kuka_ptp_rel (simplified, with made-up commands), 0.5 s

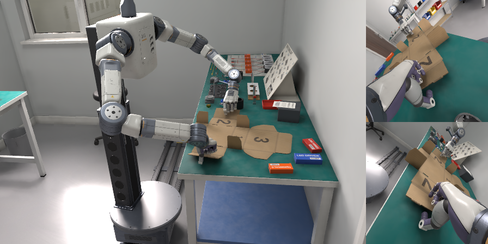R joints 27 50 -49 85 98 -61 -80, 455 -239 11, 0 9 -100, 3 100 9, 28, tips 16 17 107, 16 77 107, 6 44 74, -10 40 66, -21 39 60. L joints 50 53 -82 81 118 -51 -89, 469 237 10, -1 -9 -100, 3 100 -9, 28, tips 16 -17 107, 16 -77 108, 6 -44 74, -10 -40 66, -21 -39 60. Torso joints 790. Base. Camera 769 -1355 764, -30 84 -44, 95 31 -6

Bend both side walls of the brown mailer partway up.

R: PTP_REL {A1 2.58, A2 -2.92, A3 -2.48, A4 5.48, A5 -5.65, A6 1.32, A7 10.15}
R: GRIP(28.5)
L: PTP_REL {A1 4.23, A2 -2.42, A3 -3.99, A4 6.05, A5 -4.42, A6 4.10, A7 10.33}
L: GRIP(28.3)
L: SET_thumb({thumb_x 0.4, thumb_y 0.5, thumb_z 1.0})
